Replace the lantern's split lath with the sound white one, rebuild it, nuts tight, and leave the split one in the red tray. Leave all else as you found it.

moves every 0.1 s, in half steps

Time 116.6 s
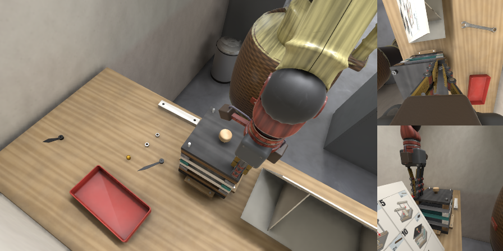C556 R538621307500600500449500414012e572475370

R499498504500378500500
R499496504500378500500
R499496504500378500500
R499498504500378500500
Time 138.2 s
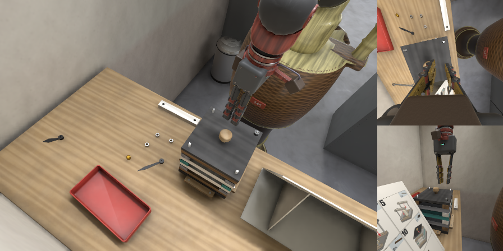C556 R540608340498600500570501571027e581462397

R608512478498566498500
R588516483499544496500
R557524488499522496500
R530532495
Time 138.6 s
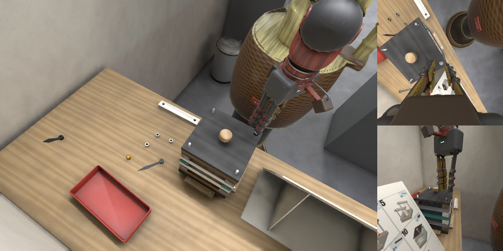C556 R556613337499600501587501549027e586462396

R510530500
R502522502498502498500
R501512504
hold
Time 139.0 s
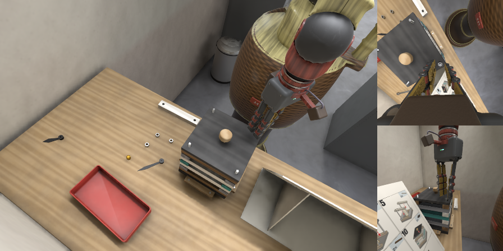C556 R557617336500600500588500548027e585464392

R501500504
hold
hold
hold
hold
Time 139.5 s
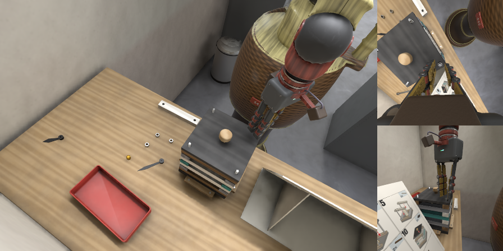C556 R557617336500600500587500548027e585464392

hold
R499496504
hold
hold
R499498504
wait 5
R501506504
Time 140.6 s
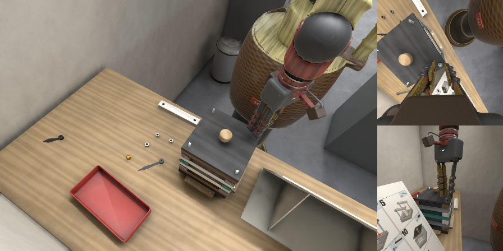C556 R556618337500600500587500548027e585464392

R501516504500500500473
R501520504
R498516502
R498508502
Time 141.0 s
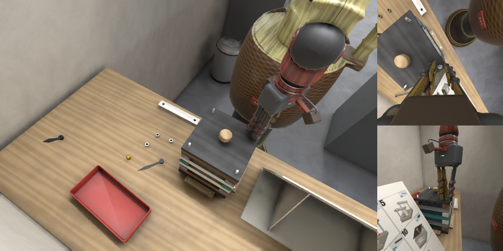C556 R556622337500600500587500548022e583466389

hold
hold
R501496504
hold
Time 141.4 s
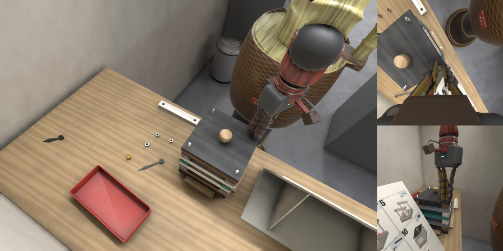C556 R556622337500600500587500548012e583466389

hold
R501496504500452500500
R501496504500406500500
R500496502500382498500
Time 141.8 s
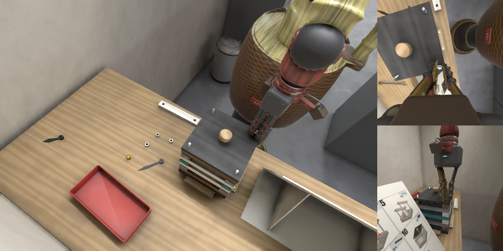C556 R556622337499600500560500580012e583466389

R500496500500380498500
R500496500500380498500
R500496502500380500500
R500496502500380500500
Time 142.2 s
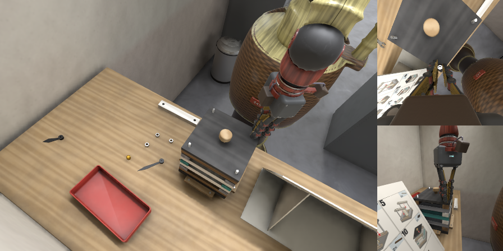C556 R556622337500600500479500598012e583466389

R500496502500380498500
R500496502500380498500
R500496502500382498500
R502496502500382498500
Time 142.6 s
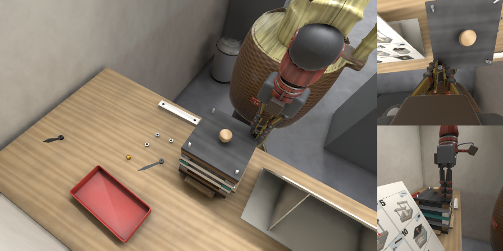C556 R556622337500600500413500549011e583466389

R502496502500380498500
R502496502500380498500
R500496502500380498500
R501496504500382498500
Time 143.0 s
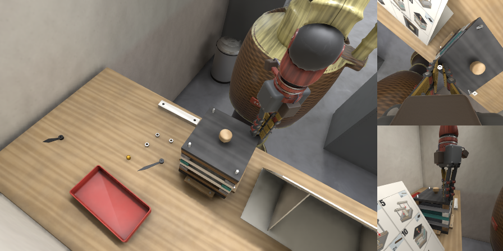C556 R556622337500600500406500466011e583466389

R501496504500382500500
R501496504500380500500
R501496504500380498500
R501496504500380498500
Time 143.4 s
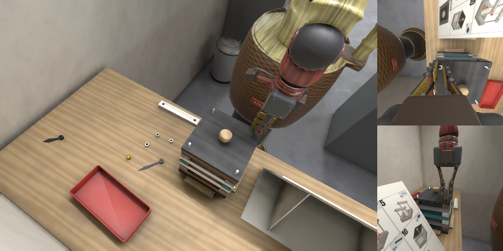C556 R556622337500600500464500407011e583466389

R501496504500382500500
R501496504500382500500
R501496504500380500500
R501496504500380498500
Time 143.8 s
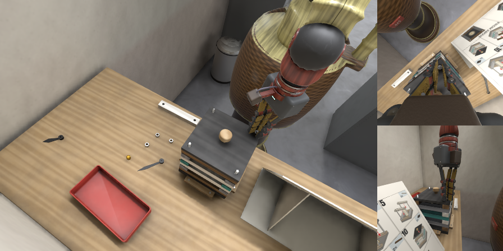C556 R556622337500600500546500411011e583465389

R501496504500388498510
R501496504500428500508
R501496504500472500500
hold
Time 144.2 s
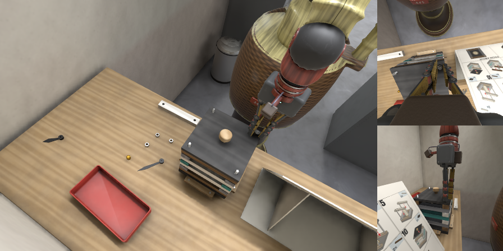C556 R557622337500600500579500439019e583465389

R498498502
hold
hold
hold
hold
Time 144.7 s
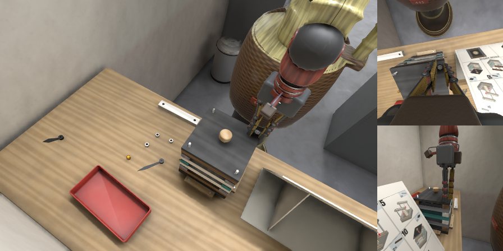C556 R556622337500600500579500438019e583466389

R501496504500550500500
R501496504500600500500
R498496502500624502500
R498498502500624502500
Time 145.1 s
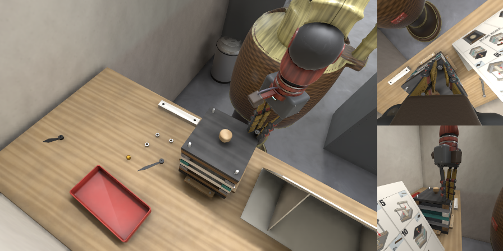C556 R556622337500600500534500406019e583465389

R500498502500624500500
R501498504498626500500
R498496502500626502500
R499496504500626500500
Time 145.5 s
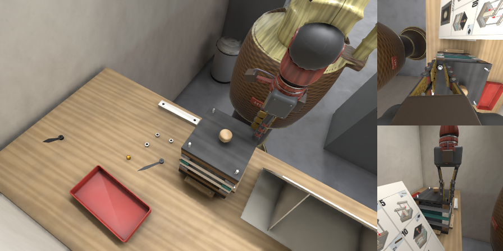C556 R556622337500600500448500415019e583465389

R500496502500626500500
R501498504500626500500
R500498502500624500500
R498498502500624500500
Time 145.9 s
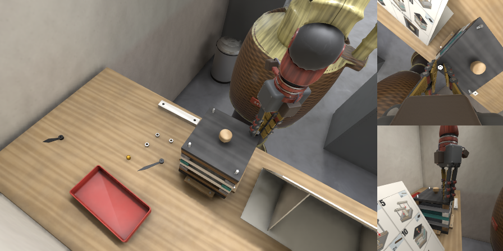C556 R557622337500600500401500487019e583466389

R498496502500626502500
R501496504500626502500
R501496504500626500500
R501498504498626500500
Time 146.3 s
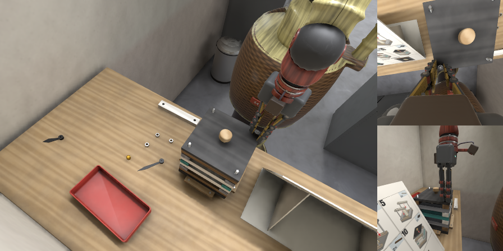C556 R557622337500600500428500570019e583465389

R498498502498626500500
R501498504500624500500
R498496502500624500500
R500496502500626500500
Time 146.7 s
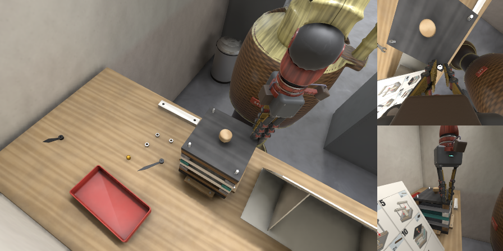C556 R556622337500600500509500600019e583466389

R500496502500626500500
R501498504500624500489
R499498504500610502500
R499498504500588502500
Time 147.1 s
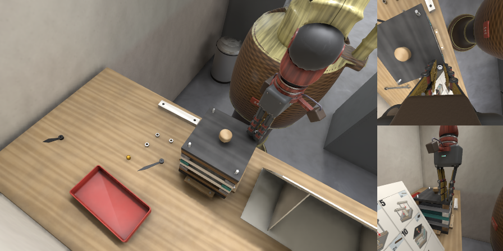C556 R556622337500600500582500558019e583466388

R500496502498552500500
hold
hold
R501496504500500500500
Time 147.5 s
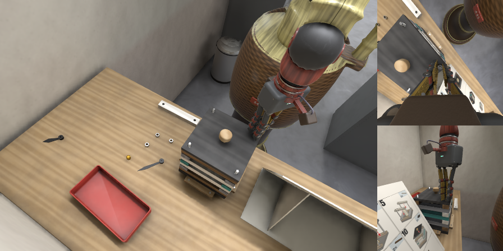C556 R556622337500600500593500537013e583465389

hold
R501496504500500500495
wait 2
R501496504500452500500
R499496504500402500500
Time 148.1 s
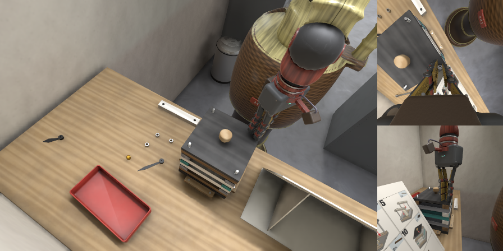C556 R556622337500600500582500557012e583465389

R499496504500378500500
R499496504502378500500
R498496502502378500500
R498496502500378498500
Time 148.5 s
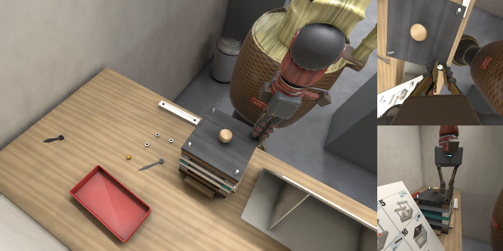C556 R557622337500600500509500600012e583465389

R498496502500378498500
R498496502500378500500
R500496502500378500500
R500496502500378500500
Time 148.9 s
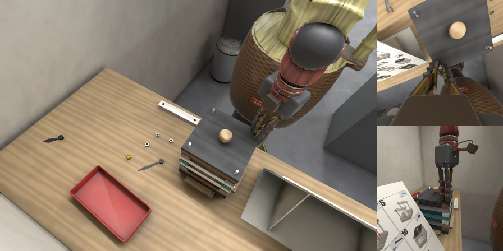C556 R556622337500600500430500571012e583465389

R500496502500378500500
R500496502500378500500
R500496502500378498500
R500496502500378498500
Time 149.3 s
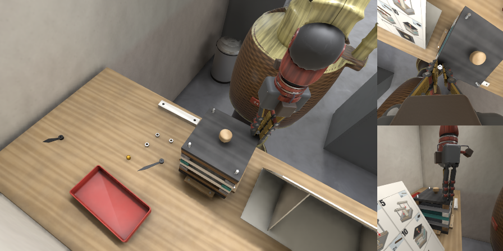C556 R556622337500600500400500492012e583465388

R500496502500378498500
R500496502498378500500
R500496502498378500500
R500496502500378500500
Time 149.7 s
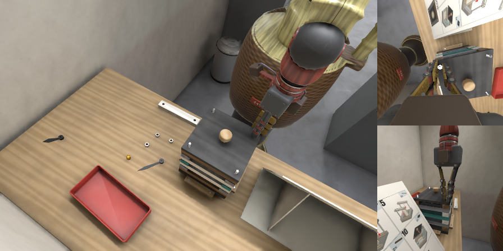C556 R556621337500600500442500419012e583465389

R500496502500378498500
R500496502500378498500
R501496504500378498500
R501496504500378500500
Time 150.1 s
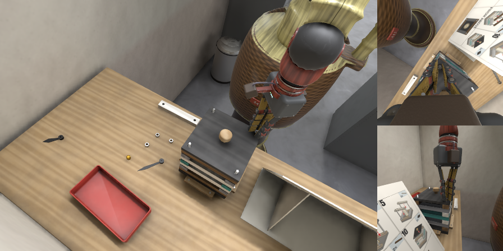C556 R556621337500600500525500403012e583465388

R501496504500378500500
R501496504500386500510
R501496504500426500507
hold
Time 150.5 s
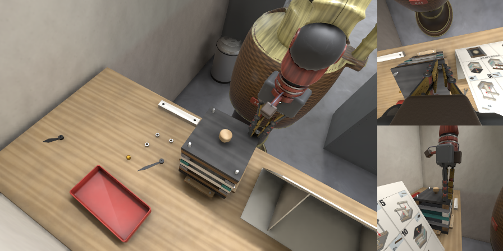C556 R556621337500600500579501438012e583465388

hold
R501496504500500498500
R498498502
hold
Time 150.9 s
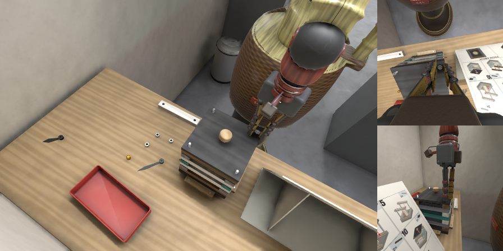C556 R556621337500600500579500439020e583465388

hold
hold
hold
R501496504498550500500
R501496504500600502500
